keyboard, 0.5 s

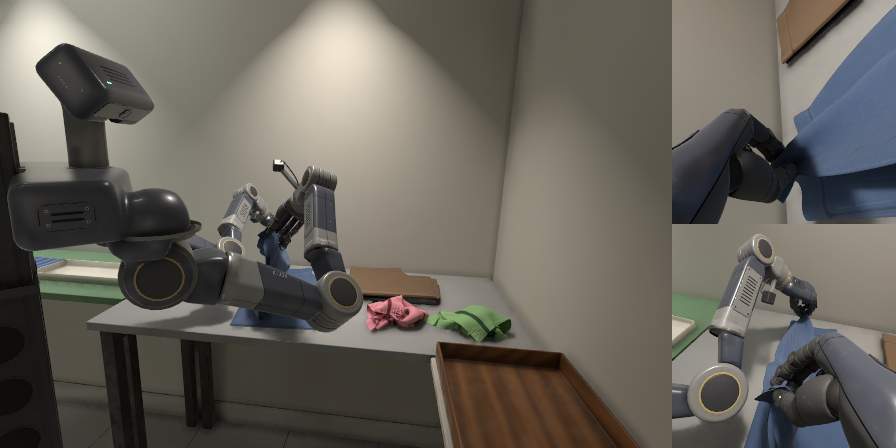R -176 234 995, -64 76 4, 6 0 100, 0, tips 15 44 122, 23 58 126, 4 57 126, -12 50 122, -28 52 109. L -208 380 1345, -7 97 25, -97 -1 -23, 0, tips 17 -46 121, 16 -62 126, 4 -58 125, -12 -53 122, -28 -54 109. Base. Camera 1259, 0 21 98, 100 -2 0

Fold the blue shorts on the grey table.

R> a3 r6 w3 L> a11 r6 w4 k2 e4 l3
